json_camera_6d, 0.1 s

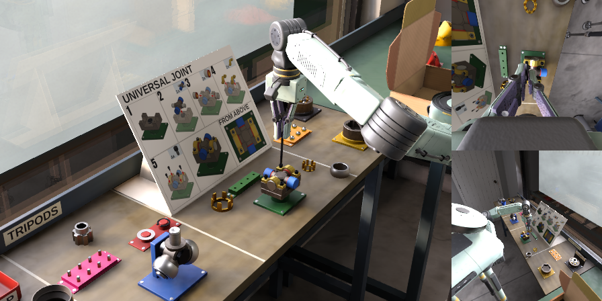R 142 -48 1524, 0 87 49, 83 27 -48, 4. Base. Camera 876, 0 -87 -49
{"arm": {"position": [0.142, -0.048, 1.524], "rotation": [0.553, -0.406, 0.728, 0.833, 0.271, -0.482], "gripper": 0.004}, "base": [0.000, 0.000, 0.000]}

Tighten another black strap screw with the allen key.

{"arm": {"position": [0.140, -0.048, 1.524], "rotation": [0.106, -0.485, 0.868, 0.994, 0.053, -0.091], "gripper": 0.000}, "base": [0.000, 0.000, 0.000]}
